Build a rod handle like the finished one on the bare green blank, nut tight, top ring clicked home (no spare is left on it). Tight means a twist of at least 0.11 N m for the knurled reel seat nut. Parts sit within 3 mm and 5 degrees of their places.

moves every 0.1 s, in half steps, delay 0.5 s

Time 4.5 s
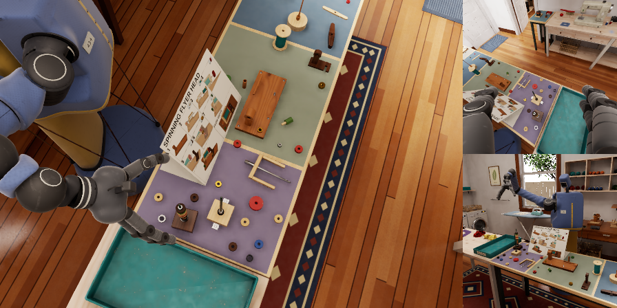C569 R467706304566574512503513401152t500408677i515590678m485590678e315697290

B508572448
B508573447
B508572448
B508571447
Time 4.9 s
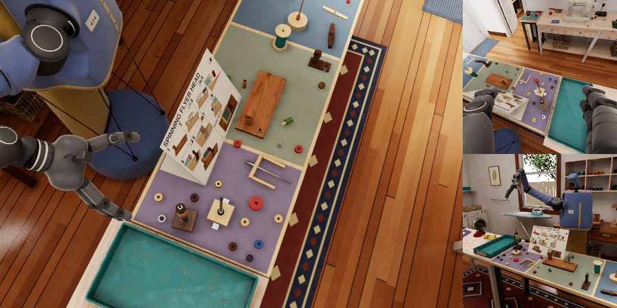C569 R445706319567574502488513402152t500408677i515590678m485590678e293697327

B508570448
B507569450
B507567452
B507563454
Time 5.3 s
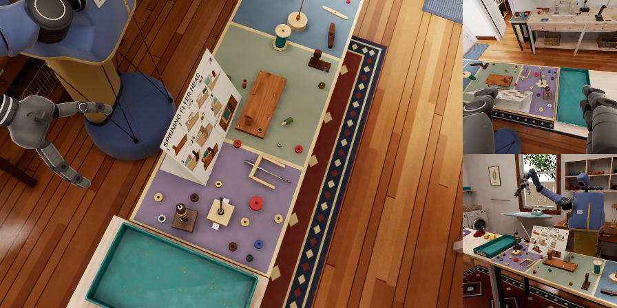C569 R422706341567574490471513405152t500408677i515590678m485590678e275697371

B506559457
B505555460
B505551462
B505545467
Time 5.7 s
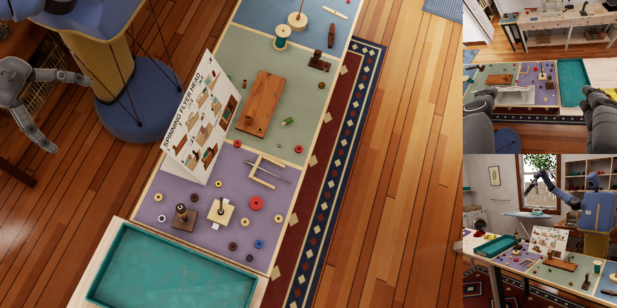C569 R407706359565574481458513410152t500408677i515590678m485590678e265697414

B504540471
B503535475
B502528479
B502522484
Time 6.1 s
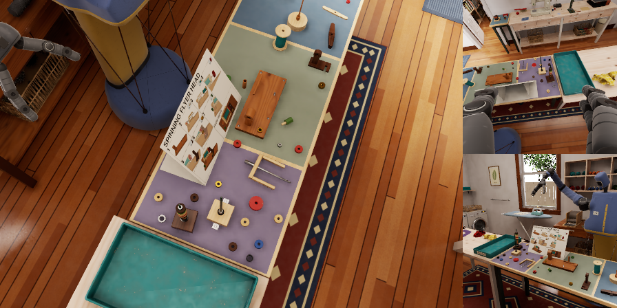C569 R396706378562574473447513416152t500408677i515590678m485590678e262697450

B501516489
B501508494
hold
hold
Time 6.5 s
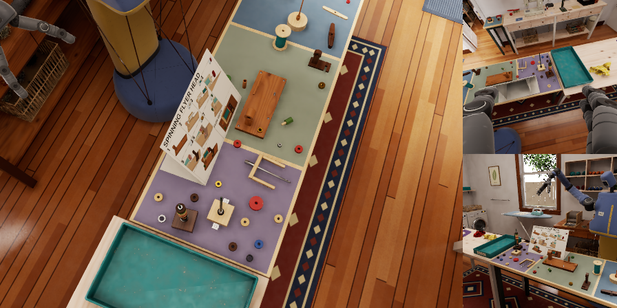C569 R390705391559574468441513421152t500408677i515590678m485590678e262697473

hold
hold
hold
hold
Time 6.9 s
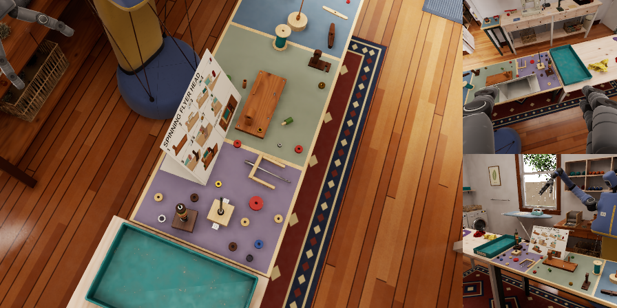C569 R389706394559574467439513422152t500408677i515590678m485590678e263697479

hold
hold
hold
hold
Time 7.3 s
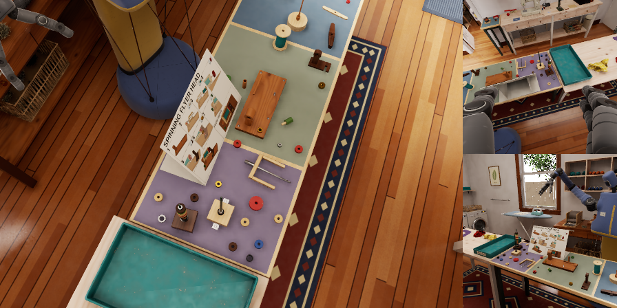C569 R390706393559574467439513422152t500408677i515590678m485590678e263697479

R503500500
R505504496502502499500
R505506494503502498500
R507510490502502496500
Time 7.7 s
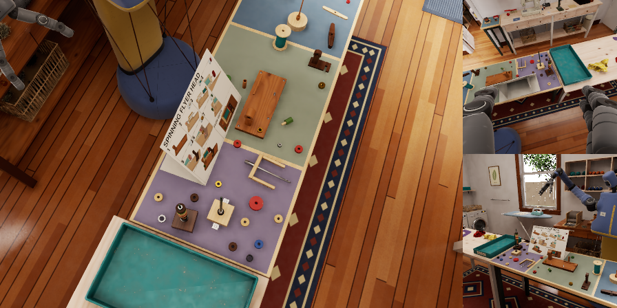C569 R390706393559574467439513422152t500408677i515590678m485590678e263697479

R508512487502502496500
R509514486505502496500e501526477
R511516485504504495500e501532474
R513520481504504495500e503532473
